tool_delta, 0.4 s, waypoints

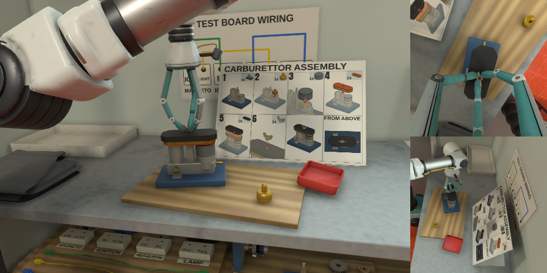R -54 221 773, 0 100 0, -35 0 -94, 10, tips 0 -10 199, 11 7 199, -11 4 198. Base. Camera 370, -2 31 95, 100 6 0

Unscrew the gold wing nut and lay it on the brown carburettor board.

R500502500500500371490t500503499i495495498m508503498 B500500500
